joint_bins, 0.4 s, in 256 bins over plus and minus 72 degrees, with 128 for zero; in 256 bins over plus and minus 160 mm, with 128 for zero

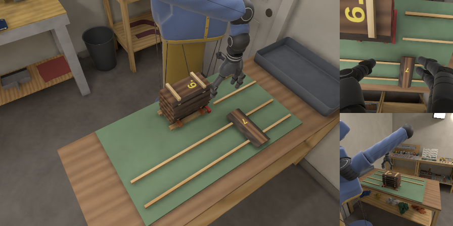R joints 121 17 -112 117 -66 22 73, 624 31 225, -1 0 -100, -43 90 0, 107, tips 0 -66 177, 15 64 178, -15 64 178. Torso joints 706. Base. Camera 1326 -325 1032, -59 9 -80, 14 99 1

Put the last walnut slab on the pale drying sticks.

117 113 123 108 132 123 123 180 128 128 128 128 128 128 128 128 128 128 128 128 128
